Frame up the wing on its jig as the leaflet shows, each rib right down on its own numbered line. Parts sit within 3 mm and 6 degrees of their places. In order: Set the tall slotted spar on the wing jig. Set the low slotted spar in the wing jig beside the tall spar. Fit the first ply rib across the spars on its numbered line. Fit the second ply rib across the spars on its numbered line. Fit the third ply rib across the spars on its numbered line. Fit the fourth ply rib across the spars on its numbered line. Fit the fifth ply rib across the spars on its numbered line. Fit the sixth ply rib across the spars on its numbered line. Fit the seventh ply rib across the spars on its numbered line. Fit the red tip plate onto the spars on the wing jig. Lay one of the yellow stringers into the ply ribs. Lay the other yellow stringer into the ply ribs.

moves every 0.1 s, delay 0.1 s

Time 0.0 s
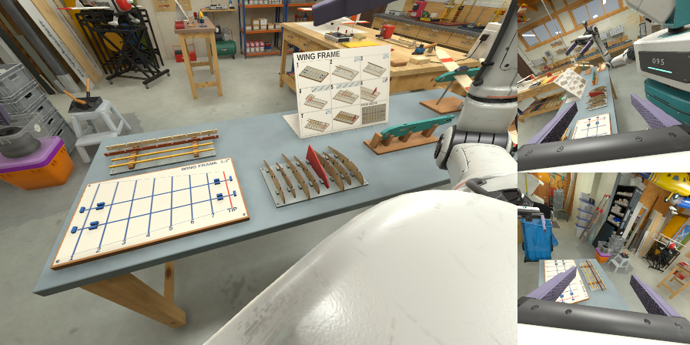C545 R523506356411534531526480595128e597556324 L435530283587532539534519408128e385560203 E462545

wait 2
R497501500
R493503501499501499500
R489505502498501498500e499496502
R485506503498501498500e498496503
R481508504498502498500e499495502
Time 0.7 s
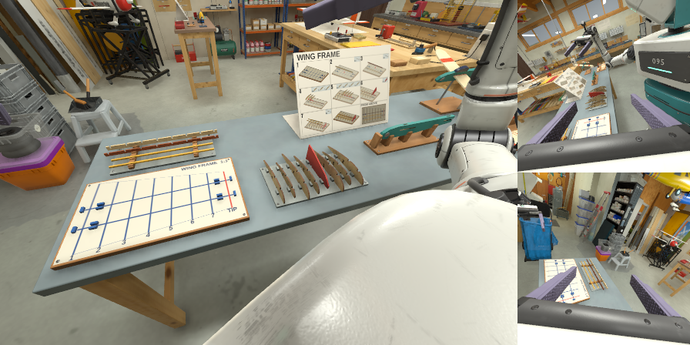C545 R519507357412536531526481595128e597555324 L435530283587532539534519408128e385560203 E462545

R478511503497502497500e498493503
R476513503497502496500e499493503
R474516503497503496500e499492503
R473519502496503496500e500492502
R473522501496503496500e499491502
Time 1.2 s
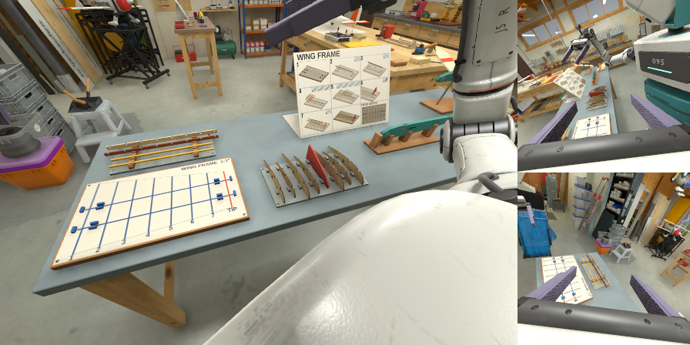C545 R506515358417544533529485594128e597551326 L435529283587532539534519408128e385560203 E462545

R473525501497503496500
R474528500497503496500e499494502
R476530498496503496500e500490501
R478531497496503496500e503492500
R481533496496503496500e502493500
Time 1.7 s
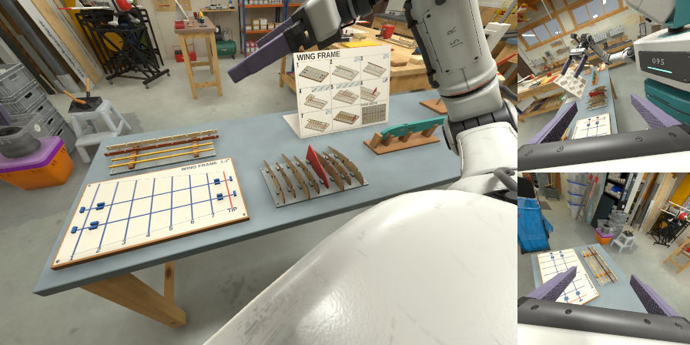C545 R491530358423554535534489593128e597547327 L435530283587532539534519408128e385560203 E462545

R484534495496502496500e503492499
R486534494496502497500e504492498
R489534493496502497500e504493498
R492532492496502498500e504493497
R494530492496502498500e503495498
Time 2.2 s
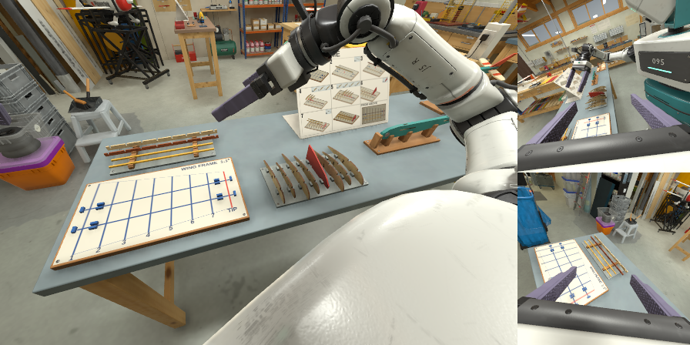C545 R483549355429562534538493592128e598542326 L435530283587532539534519408128e385560203 E462545

R496528492496501498500e503496498
R497524492496501498500e502496499
R498521493496501499500e503497498
R499517494497500499500e504498498
R500513495498500499500e501498499
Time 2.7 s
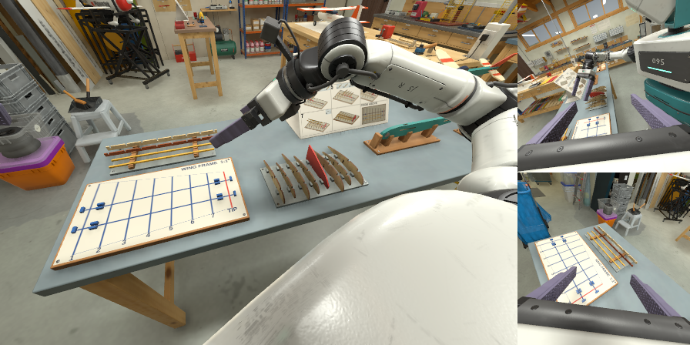C545 R481562351431566531540498592128e599540325 L435530283587532539534519408128e385560203 E462545

R499508496
R500505498499500500500
hold
R500500500
hold
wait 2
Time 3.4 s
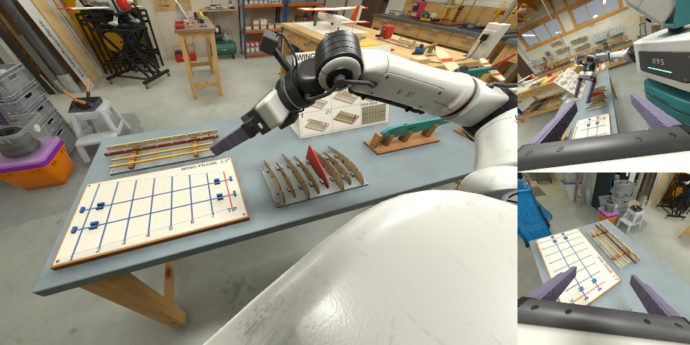C545 R481566349432567530540500592128e600540325 L435530283587532539534519408128e385560203 E462545

L498501500499499500500
L494504501498496499500
L490509502497493498500e501508491
L485513502495491498500e502511489
L479516502493488498500e502512484
L474520501491484497500e502513479
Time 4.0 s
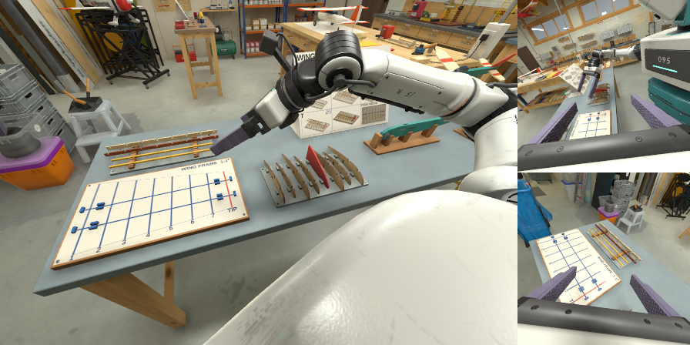C545 R481566349432567530540500592128e600540325 L431533283583532545543513411128e385563199 E462545

L470524500489481496500e503514474
L465527498488479496500e504512471
L461530495488477497500e506512468
L459532492487476497500e507511465
L457533488486474497500e508507463
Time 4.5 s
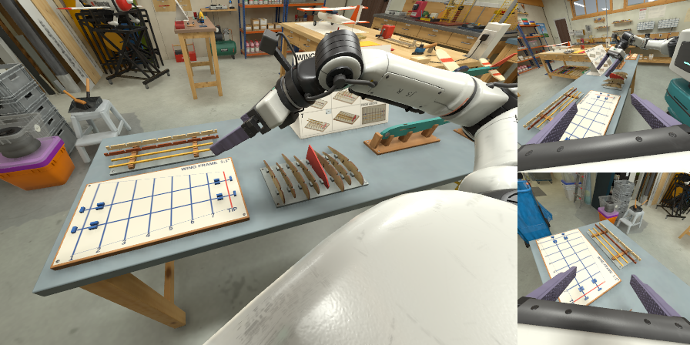C545 R481566349432567530540500592128e600540325 L413547282565538566573493432128e388571184 E462545

L455533484486473498500e509504462
L454531480486472499500e509500461
L455528476487472499500e509495462
L457524474488473501500e509491464
L459520473489474503500e508487467
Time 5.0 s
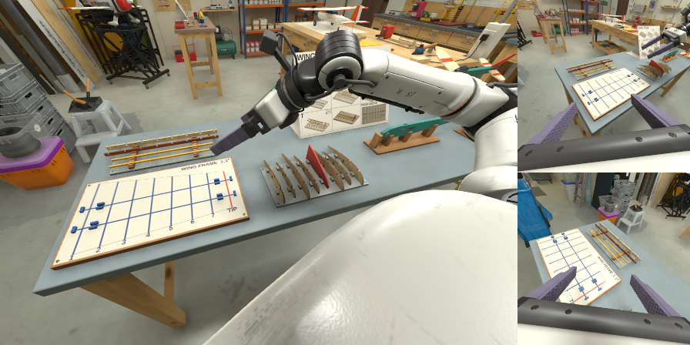C545 R481566349432567530540500592128e600540325 L390563273532553579595478477128e394572163 E462545

L463514474491476504500e507484470
L467509475492478505500e506482474
L471505477493480506500e505480477
L476501481495483506500e503478482
L481498485496486506500e502480485
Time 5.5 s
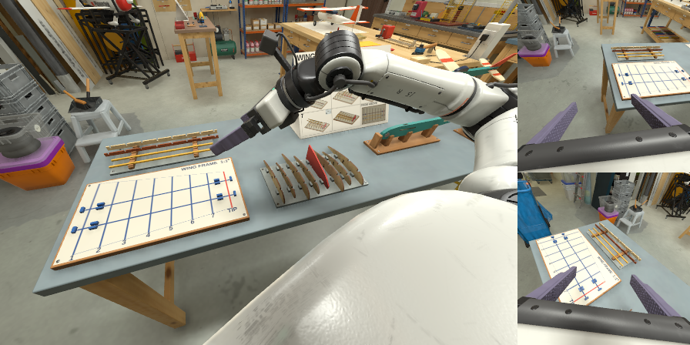C545 R481566349432567530540500592128e600540325 L370571258491567574595484526128e398564147 E462545

L485495489497488506500e501481488
L489494492498491506500e500483492
L492494495499493505500e500486493
L494495498500494504500e500488495
L497496499500496504500e500491497
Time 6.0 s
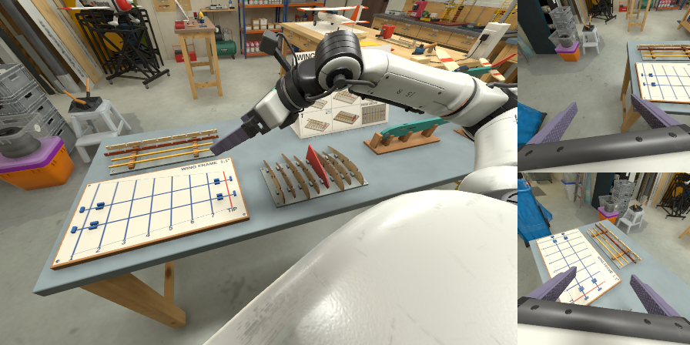C545 R481566349432567530540500592128e600540325 L361569251467569565587496549128e399554141 E462545

L498497499e500494498
L499499500500499501500
hold
hold
hold
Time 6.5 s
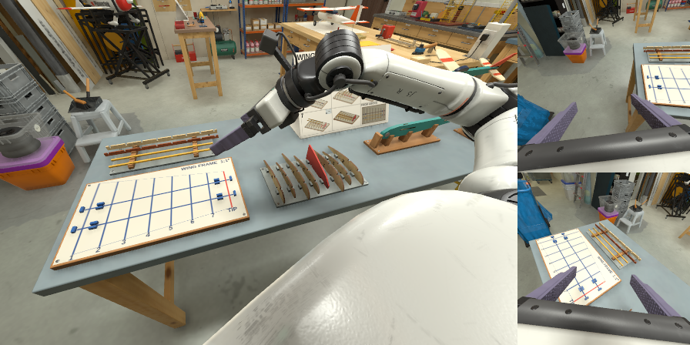C545 R481566349432567530540500592128e600540325 L360567251460567563585500553128e399551140 E462545

R500503500 L500503500
R500511500e500509500 L500510500e501511500
R500518500e500515500 L500518500e501518500
R500519500e500517500 L500520500e500519499
R500515500e499519501 L500516500e499517500
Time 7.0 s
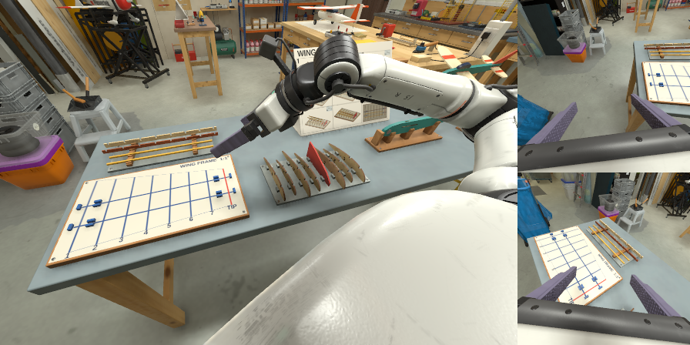C545 R481568349432567530540500592128e600539325 L360569251460567563585500553128e399551140 E462545

R500508500e499513501 L500507500
hold
hold
hold
hold
hold
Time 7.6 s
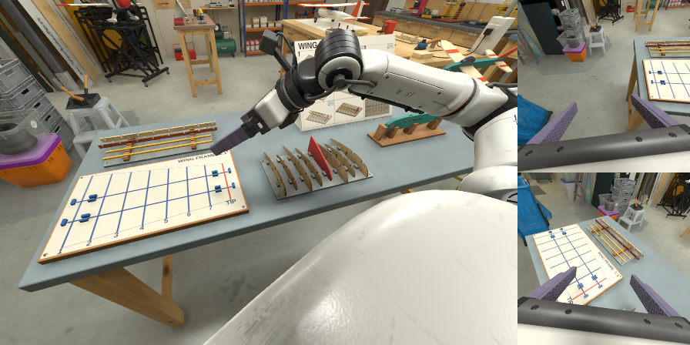C545 R481566349432567530540500592128e600540325 L360567251460567563585500553128e399551140 E462545

B500500502
B500500507
B500500514
B500500520
B500500525
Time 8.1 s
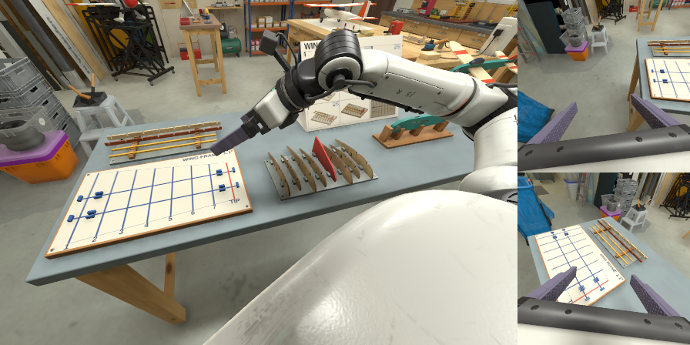C545 R481566349432567530540500592128e601540324 L360568251460567563585500553128e398551141 E462545

L500500499 B500500531
B500500537
B500500542
R499500500 B500500547
L500500499 B500500552
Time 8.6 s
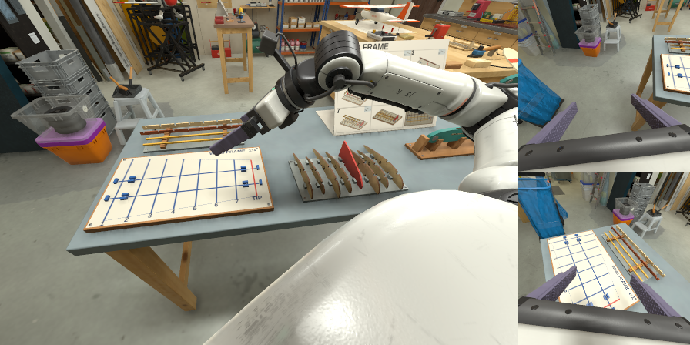C545 R481566349432567530540500592128e602540323 L360568251460567563585500553128e397551142 E462545

B500500557
B500500561
B500500565
B500500568
B501500572
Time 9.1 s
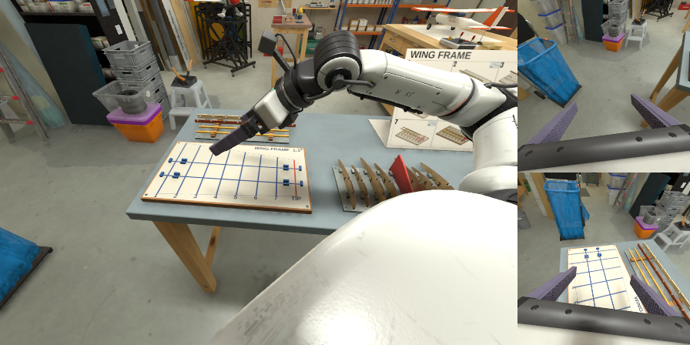C545 R481566349432567530540500592128e602540323 L360567250460567563585500553128e397552143 E462545

R499500499 B501500575
B500500577
L499500499 B500500579
R501499500 B500500581
B500500582
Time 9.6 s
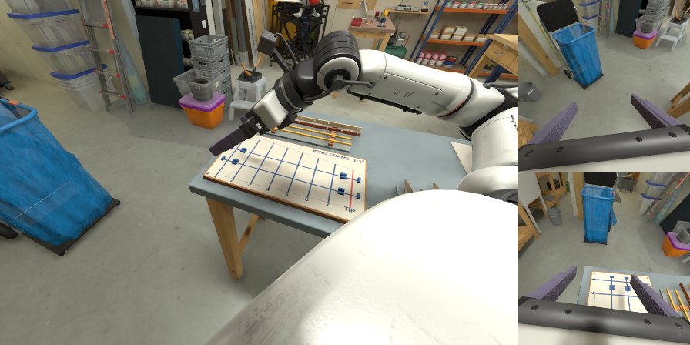C545 R481566349432567530540500592128e603540323 L359567250460567563585500553128e397552144 E462545

B500500582
B500500583
B500500583
B500500582
B500500581
